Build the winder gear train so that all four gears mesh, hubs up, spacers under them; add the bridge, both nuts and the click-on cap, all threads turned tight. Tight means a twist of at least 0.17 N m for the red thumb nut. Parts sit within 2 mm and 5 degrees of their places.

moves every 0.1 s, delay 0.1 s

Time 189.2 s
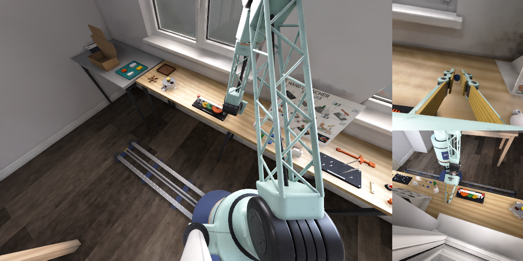C558 R588690430545558568583500444019e549523381

R450483487
R450482486
R450483487
R451483487
R453483487
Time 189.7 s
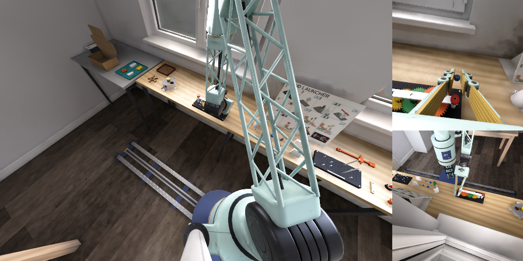C558 R561681422546558568583500444019e521514371

R457486488
R464493491
R474500493
R486506496
R494508499
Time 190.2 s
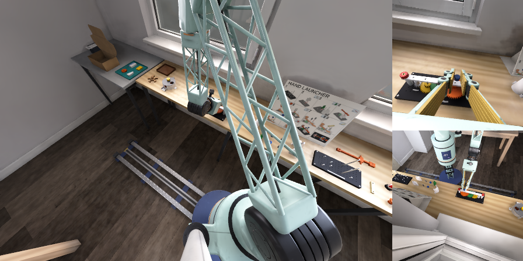C558 R545678418546558567583499444019e505511363

R500506501
R501502500
hold
R500500500
hold
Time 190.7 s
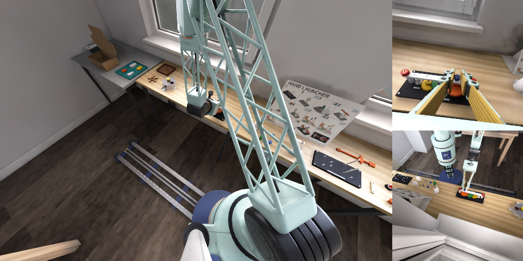C558 R545679418546558567583500444019e505512364

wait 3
R499502501
R499503501
R499504501
R500504500
R500505500
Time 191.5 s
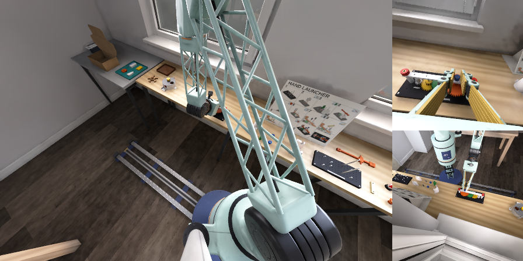C558 R545681418546558567583500444019e504514365

R500505500
R500504500
R500502500
hold
hold
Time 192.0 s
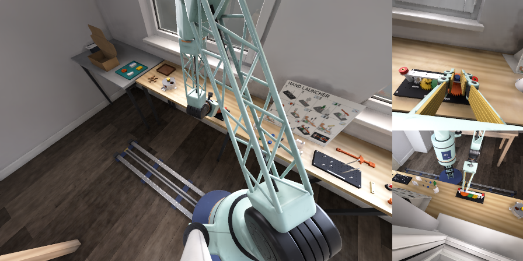C558 R545682418546558567583500444019e504516366

R500503501
R500505501
R500506500
R499506501500500501500
hold
R500506501
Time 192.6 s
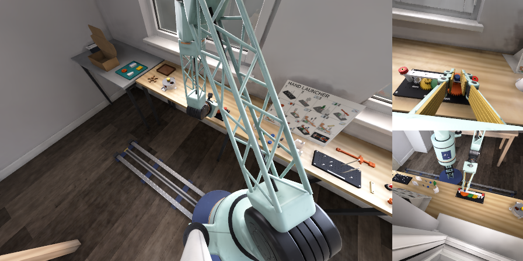C558 R545683418546557568583500444020e503517367

hold
hold
R499503501
R499502501
R499500501
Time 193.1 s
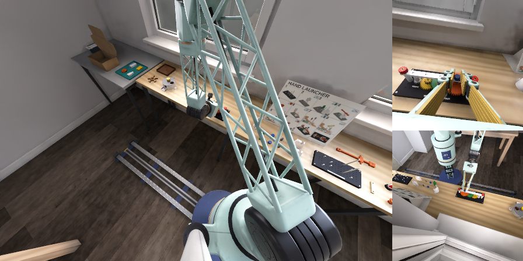C558 R545683418546557568583500444019e503517367

R499498501
hold
hold
R500500500
hold
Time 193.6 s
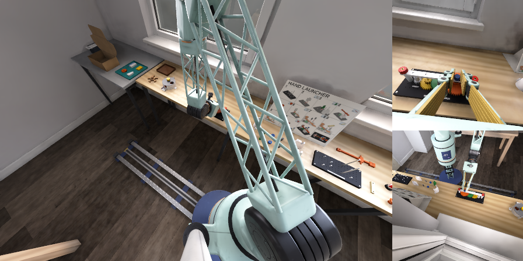C558 R545683418546558568583500444019e504516366

hold
hold
R500500500500500500510
hold
hold
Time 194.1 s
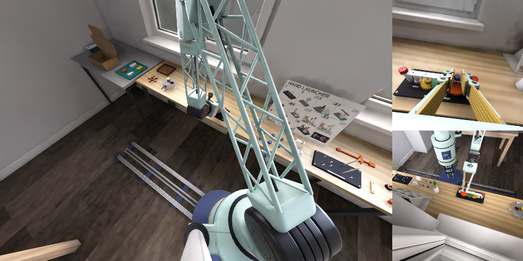C558 R545683418546558568583500444029e504516366

R500500500
R500497500
R499489500
R498478498
R493466491
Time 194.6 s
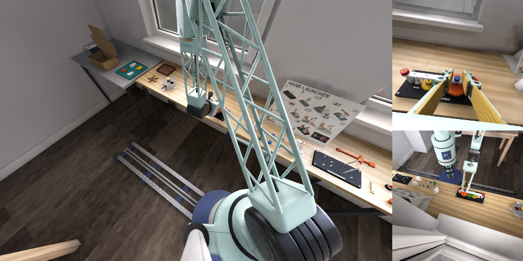C558 R544678418546558568583500444030e504512363

R489459483500500500540
R484459476500500500540
R483465476500500500540
R485472479500501499540
R489479483500501499540
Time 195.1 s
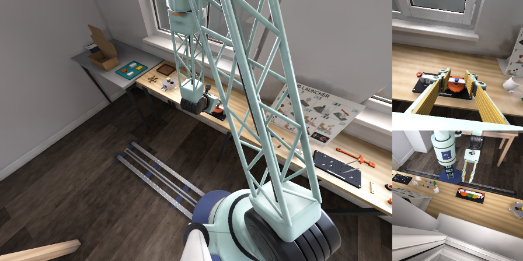C558 R537659407545558568583501445063e501492345

R492487489500501499540
R496493494500501500533
hold
hold
R500500500
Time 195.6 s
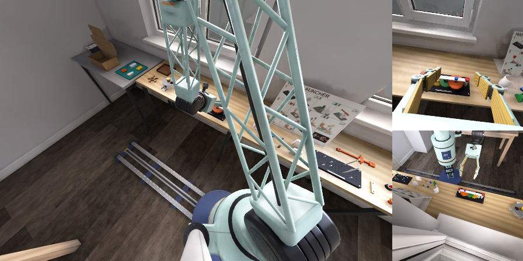C558 R535655404545558568583501444110e500488340

hold
hold
hold
hold
hold
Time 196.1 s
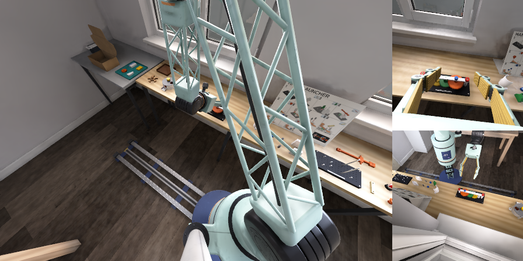C558 R535655404546558568583501444110e500488340

hold
hold
hold
hold
hold
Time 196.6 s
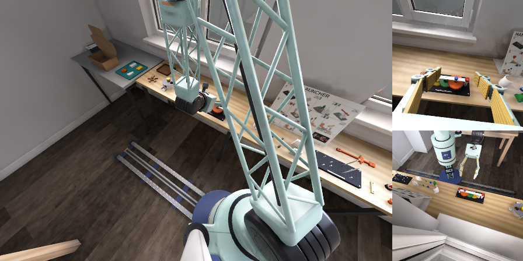C558 R535655404546558568583501444110e500488340

done
